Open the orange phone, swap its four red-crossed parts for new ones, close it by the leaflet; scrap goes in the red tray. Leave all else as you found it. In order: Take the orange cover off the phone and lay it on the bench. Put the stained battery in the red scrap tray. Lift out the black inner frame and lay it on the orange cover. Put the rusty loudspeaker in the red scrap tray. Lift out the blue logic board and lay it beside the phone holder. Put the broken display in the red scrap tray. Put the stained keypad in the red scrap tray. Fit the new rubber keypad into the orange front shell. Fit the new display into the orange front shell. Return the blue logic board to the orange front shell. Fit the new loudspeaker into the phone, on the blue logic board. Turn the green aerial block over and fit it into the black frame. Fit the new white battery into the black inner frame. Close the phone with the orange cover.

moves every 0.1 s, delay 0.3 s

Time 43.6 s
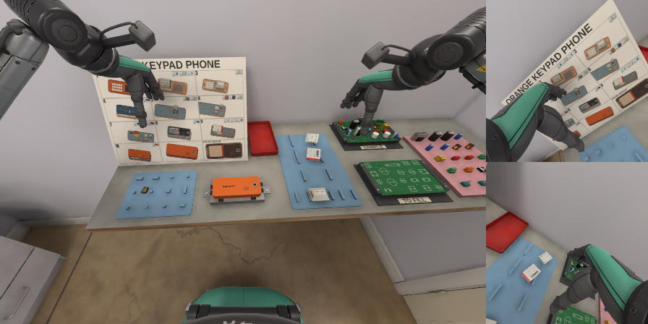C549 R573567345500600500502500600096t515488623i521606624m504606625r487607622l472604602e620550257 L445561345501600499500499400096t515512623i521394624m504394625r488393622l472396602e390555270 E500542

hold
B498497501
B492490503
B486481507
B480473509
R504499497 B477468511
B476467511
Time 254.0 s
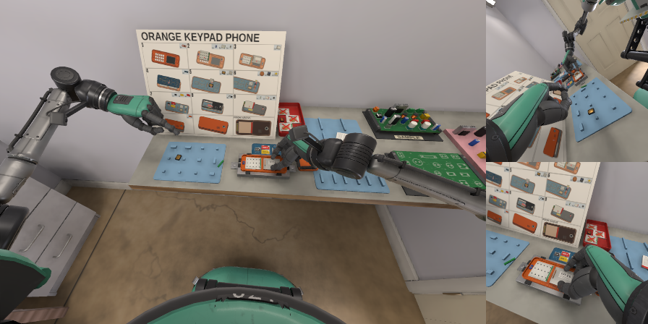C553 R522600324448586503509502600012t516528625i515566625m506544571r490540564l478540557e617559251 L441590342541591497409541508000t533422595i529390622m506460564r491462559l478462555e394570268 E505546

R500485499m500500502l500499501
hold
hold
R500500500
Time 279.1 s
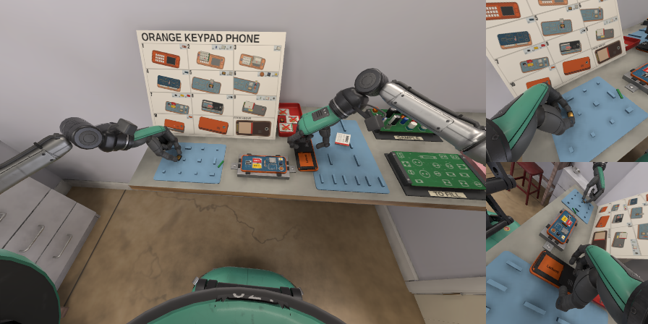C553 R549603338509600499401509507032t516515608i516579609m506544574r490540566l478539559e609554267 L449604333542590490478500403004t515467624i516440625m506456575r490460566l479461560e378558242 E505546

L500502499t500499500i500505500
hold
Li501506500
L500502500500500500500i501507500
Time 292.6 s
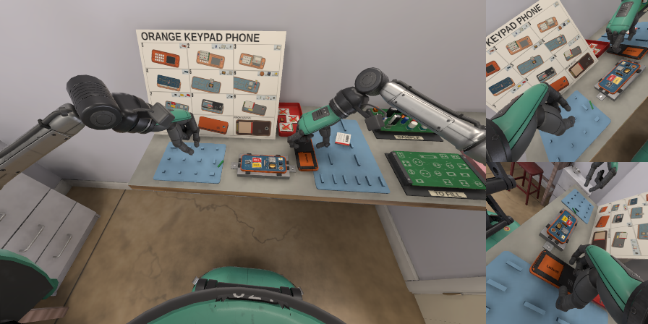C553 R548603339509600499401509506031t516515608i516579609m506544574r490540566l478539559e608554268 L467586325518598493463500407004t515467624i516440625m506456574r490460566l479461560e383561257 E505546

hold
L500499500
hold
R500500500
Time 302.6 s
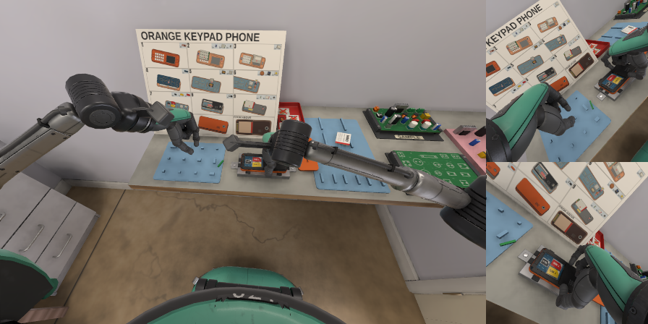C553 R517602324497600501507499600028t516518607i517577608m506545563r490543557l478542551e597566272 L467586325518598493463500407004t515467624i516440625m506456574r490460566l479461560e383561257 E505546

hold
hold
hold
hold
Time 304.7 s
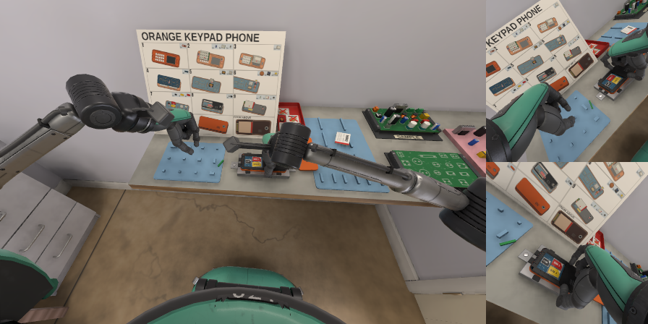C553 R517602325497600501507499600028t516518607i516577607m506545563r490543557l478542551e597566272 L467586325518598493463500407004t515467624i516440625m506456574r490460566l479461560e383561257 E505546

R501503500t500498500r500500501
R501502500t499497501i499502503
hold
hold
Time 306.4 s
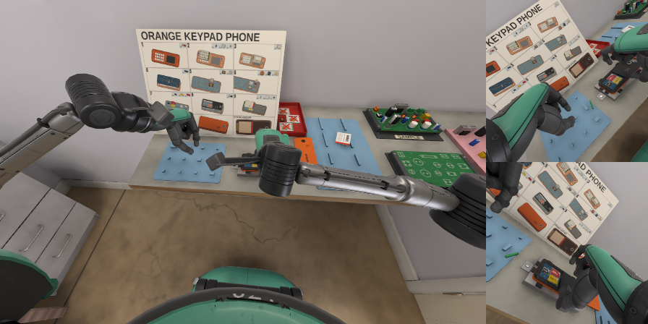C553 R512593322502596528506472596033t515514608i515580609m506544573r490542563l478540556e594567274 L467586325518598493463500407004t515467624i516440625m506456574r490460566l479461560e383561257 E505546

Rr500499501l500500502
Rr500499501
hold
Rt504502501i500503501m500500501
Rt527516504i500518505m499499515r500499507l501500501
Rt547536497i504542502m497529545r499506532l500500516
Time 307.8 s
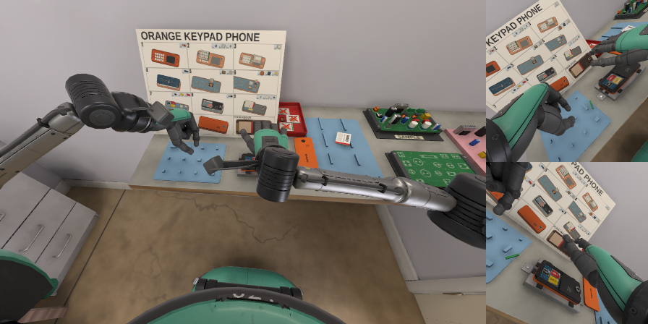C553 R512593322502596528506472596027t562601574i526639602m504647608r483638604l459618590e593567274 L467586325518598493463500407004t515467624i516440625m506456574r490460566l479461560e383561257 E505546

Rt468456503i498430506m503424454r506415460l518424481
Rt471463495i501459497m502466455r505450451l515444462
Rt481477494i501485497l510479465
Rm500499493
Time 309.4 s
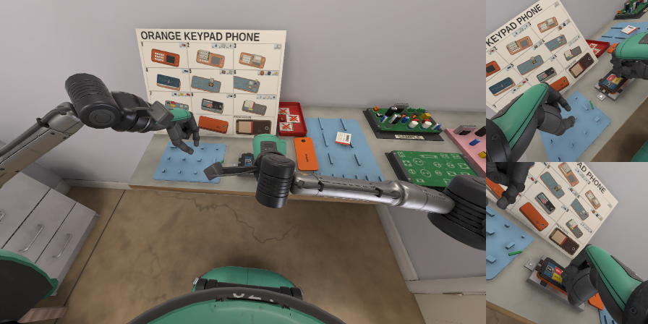C554 R511596322502596529506471595000t521544580i518546624m506543574r490540567l478539560e593567274 L467586325518598493463500407004t515467624i516440625m506456574r490460566l479461560e383561257 E505546

R499505499
R500505500
R500505500
R500505500
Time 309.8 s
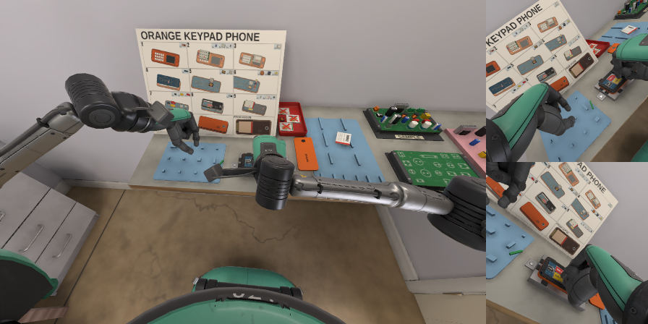C554 R511597322502595530506470595000t521544580i518548625m506543574r490540567l478539560e593568273 L467586325518598493463500407004t515467624i516440625m506456574r490460566l479461560e383561257 E505546

R500504500
R500500500
Ri499500500
R500500500
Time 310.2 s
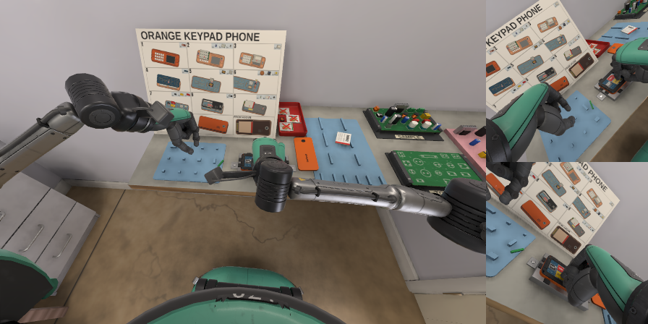C553 R511599322502595530506469595000t521544580i518548625m506543574r490540567l478539560e593569273 L467586325518598493463500407004t515467624i516440625m506456574r490460566l479461560e383561257 E505546

hold
hold
hold
hold
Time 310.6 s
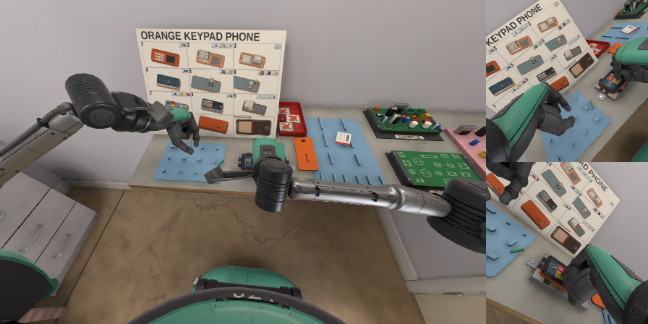C554 R511599322502595530506470595000t521544580i517548624m506543574r490540567l478539560e593569273 L467586325518598492463500407004t515467624i516440625m506456574r490460566l479461560e383561257 E505546

hold
hold
hold
R500501500
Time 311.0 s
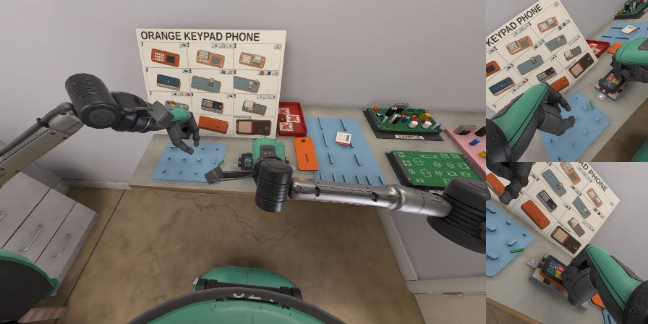C554 R511599322502595530506470595000t521544580i517548624m506543574r490540567l478539560e593569273 L467586325518598493463500407004t515467624i516440625m506456574r490460566l479461560e383561257 E505546

hold
R500501499
R500501498
hold
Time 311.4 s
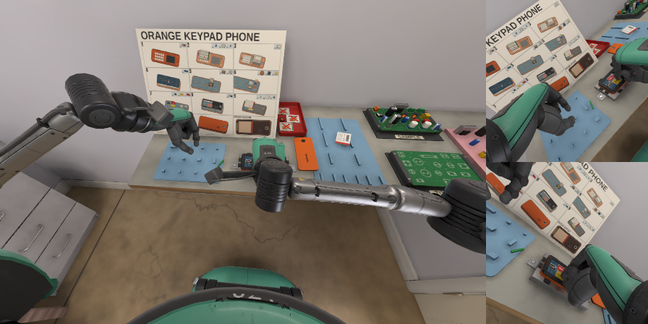C554 R511599322502595530506470595000t521544580i517548625m506543574r490540567l478539560e593569273 L467586325518598493463500407004t515467624i516440625m506456574r490460566l479461560e383561257 E505546

R500502498
hold
R500501498i500499500
hold
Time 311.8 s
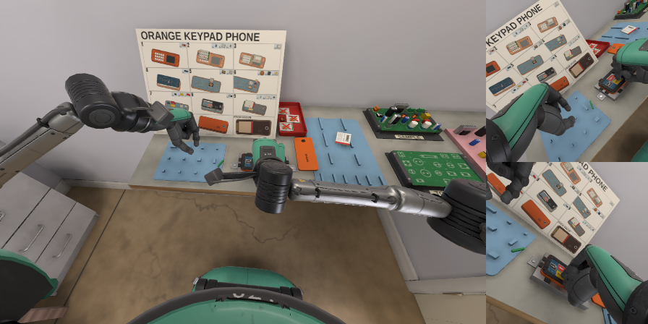C553 R511599321502595530506470595000t521544580i517549625m506543574r490540567l478539560e593569273 L467586325518598493463500407004t515467624i516440625m506456574r490460566l479461560e383561257 E505546

Ri500498499
hold
hold
hold
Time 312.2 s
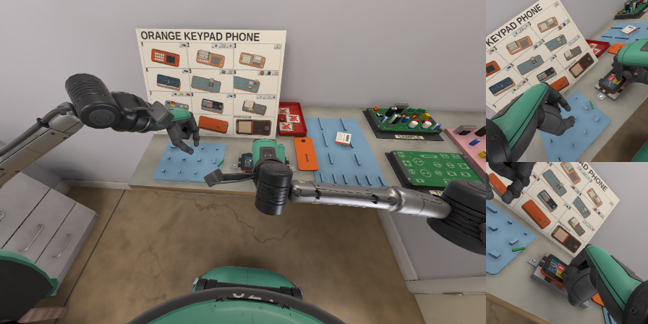C554 R511599321502595530506470595000t521544580i517548625m506543574r490540567l478539560e593569273 L467586325518598493463500407004t515467624i516440625m506456574r490460566l479461560e383561257 E505546

R500498500
R501495500
R504489500
R507486500
R508486500
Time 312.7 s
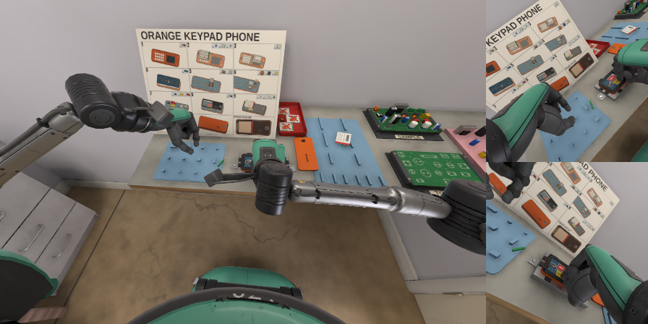C554 R511599321502595530506470595000t521544580i518545624m506543574r490540567l478539560e593569273 L467586325518598493463500407004t515467624i516440625m506456574r490460566l479461560e383561257 E505546

R507488499
R504492499
R502496500
hold
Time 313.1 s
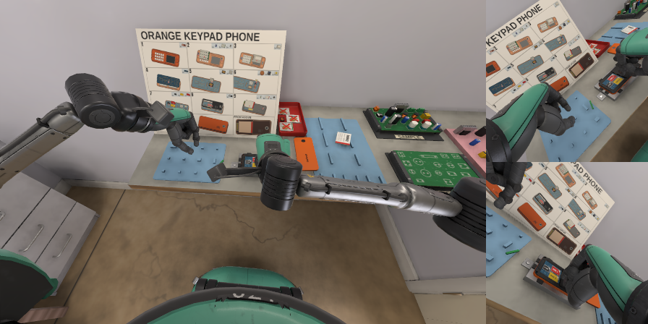C554 R514594321502595530506470595000t521544580i518545624m506543574r490540567l478539560e596567272 L467586325518598493463500407004t515467624i516440625m506456574r490460566l479461560e383561257 E505546

hold
hold
hold
hold
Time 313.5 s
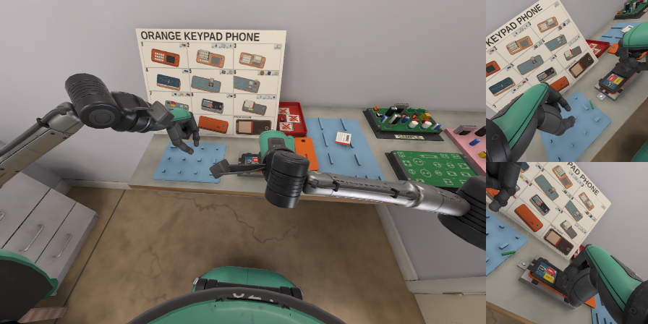C554 R514592321502595530506470595000t521544580i518545624m506543574r490540567l478539560e596566272 L467586325518598493463500407004t515467624i516440625m506456574r490460566l479461560e383561257 E505546

Rt500501502i499505502
Rt500500515i498519505
Rt497484537i496540505
Rt495455541i498548500
Rt495446526i500541496l501500500
Rt497460507i501525495
Rt499482498
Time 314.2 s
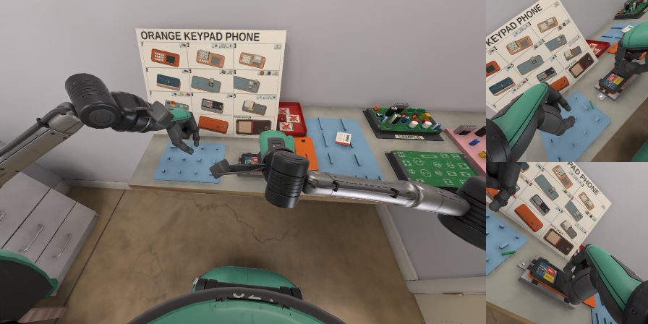C554 R514592321502595530506470595018t518529616i514581629m506543574r490540567l478539560e596566272 L467586325518598493463500407004t515467624i516440625m506456574r490460566l479461560e383561257 E505546

Rt500494498
hold
hold
R505499502500504501500t500509501i500495501 L502504501498501497500t500505500i500496500
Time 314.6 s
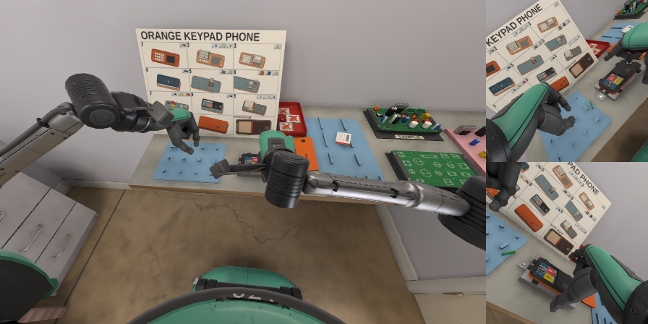C554 R514592321502595530506470595070t515489623i515605624m506543574r490540567l478539560e596566272 L467586325518598493463500407004t515467624i516440625m506456574r490460566l479461560e383561257 E505546

R511499505499508501500t500515501i500489501 L505508503497503493500
R516499507499513501500t500516499i500488501 L507512505495505490500i499496500
R519499509499516502500t500513492i500491499e497500502 L508515506494505487500
R520500510499518502500t500514483i499491490e497500502 L509518507493506486500
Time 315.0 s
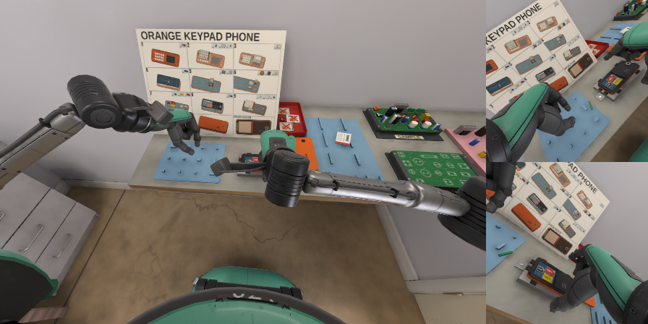C553 R517592322503596529512471595060t516496624i515599626m506543574r490540567l478539560e596567272 L469587326523597490461499408008t515470624i516437625m506456574r490460566l479461560e384562256 E505546

R522499510500519501500i500488484e496501502 L510518507493506485500
R522499510500519501500t500504492i501489484 L510516507493506486500
R521499510499519501500t499500499i500498497 L508514506494505488500
R520499510499518501500t500505498i500499502m500500499r500501498l500500499e501480513 L506510504496503491500
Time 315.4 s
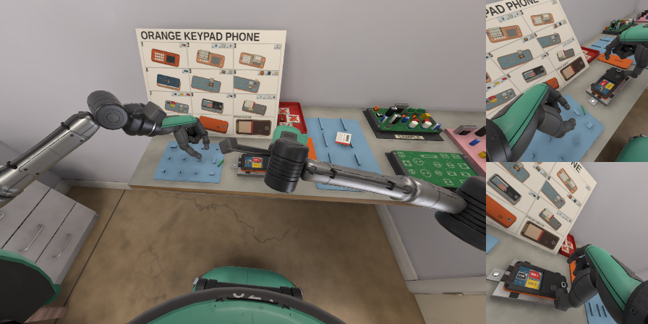C553 R526592326508596527537472589033t516515610i515582617m506543574r490540567l478539560e595567272 L473594328540589477453499412010t515471624i515436625m506456574r490460566l479461560e386568255 E505546

R520499510499517501500t500501499i500499498m501500500r500500499l501500500e508453522 L504507502498502494500
R523498510499518501500t500502500i500498498e508446520 L502504501499501497500
R523498510499519501500t501499500i500502499r500500501e503454515
R523498510499519502500t501501499i500502500e500465510
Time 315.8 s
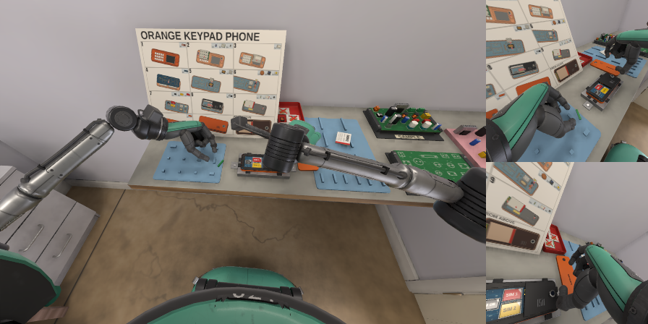C554 R536592330513597522562475574028t516518607i516577610m506543574r490540566l479539559e596558277 L477599329551580469448500415010t515471624i515436625m506456574r490460566l479461560e390573256 E505546

R523498511499519502500t501505498i501496498m499500499r500500499l500500499e499474507 L500500500500500500500
R523499511499519502500t500500499i501497497m499500500r500500499l499500500e498479505
R522500510499518501500t500503499i500498499m500500499l500500499e498483504
R522499510500518501500t500497500i500501499m500500501r500500501l500500501e497485504
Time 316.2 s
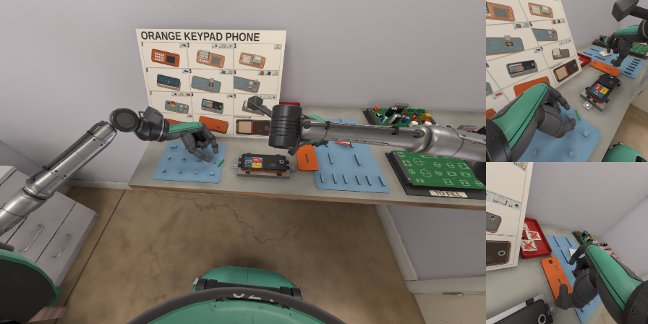C554 R545591334515597518580477556027t517519606i516578609m507543574r490540566l479539559e597542282 L477599330551580469448500415010t515471624i515436625m506456574r490460566l479461560e391573256 E505546

R522499510501519501500e496487504
R522500510501519502500e496487503
R522500510501518502500t499499500e496486503
R522500510500518502500e496485503
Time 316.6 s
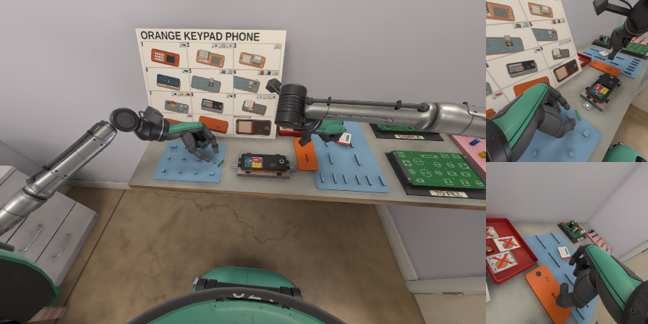C554 R555592339518598513592479532027t517518606i516576608m506543574r490540566l478539560e596535284 L477599330551580469448500415010t515471624i515436625m506456574r490460566l479461560e391573256 E505546

R523500511500519501500e494486504
R523499511501519501500e493486504
R522500510501519501500e491484504
R522501510501519502500e491487504
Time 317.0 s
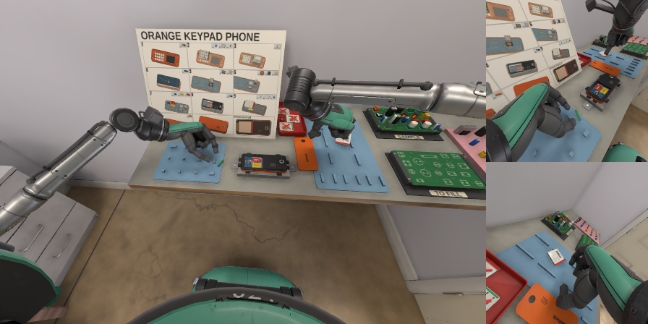C554 R566592344518598508598482501027t516518606i516577607m506543575r490540566l478539560e594529285 L477599330551580469448500415010t515471624i515436625m506456574r490460566l479461560e391573256 E505546

R521502510501518502500e491492504
R520508509501517501500
R518513508501515501500
R513516506500512501500
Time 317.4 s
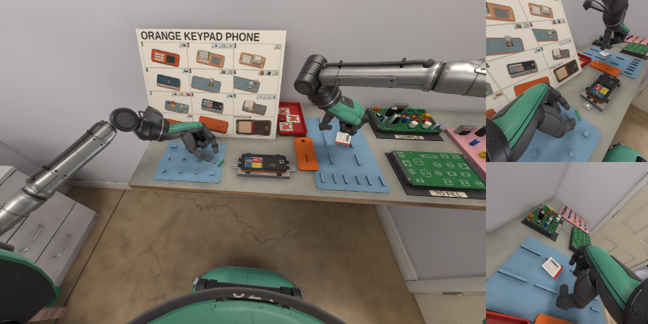C554 R575593347518598505596484476027t516518606i516577607m506543575r490540566l478539560e590524287 L477599330551580469448500415010t515471624i515436625m506456574r490460566l479461560e391573256 E505546

R508515504500507500500
R504511501501503500500
R502505500501501500500
R500501500
